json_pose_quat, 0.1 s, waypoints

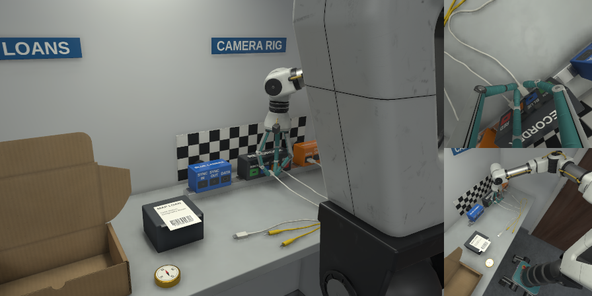R 630 -300 59, 2 0 -100, 93 37 2, 11, tips 0 -9 199, 16 10 200, -7 1 200. Base. Camera -178 280 481, 85 -41 -33, -43 -90 1
{"arm": {"position": [0.630, -0.300, 0.059], "rotation": [0.008, 0.563, 0.827, 0.004], "gripper": 0.011, "thumb": [0.000, -0.009, 0.199], "index": [0.016, 0.010, 0.200], "middle": [-0.007, 0.001, 0.200]}, "base": [0.000, 0.000, 0.000]}

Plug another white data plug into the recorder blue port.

{"arm": {"position": [0.634, -0.296, 0.061], "rotation": [0.008, 0.555, 0.832, 0.004], "gripper": 0.000, "index": [0.002, 0.005, 0.195], "middle": [0.007, 0.002, 0.195]}}
